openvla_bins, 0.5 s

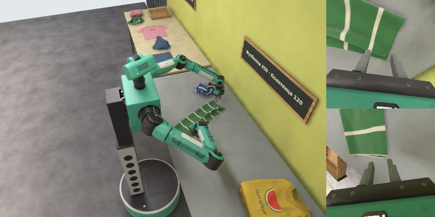R 226 199 1852, -21 35 91, 70 70 -10, 30. L 492 -83 2103, 7 73 68, 67 -54 51, 47. Base. Camera 2297, -6 -73 -68

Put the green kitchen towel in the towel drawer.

140 107 122 113 115 86 83 109 120 118 132 172 168 108 128 128 128
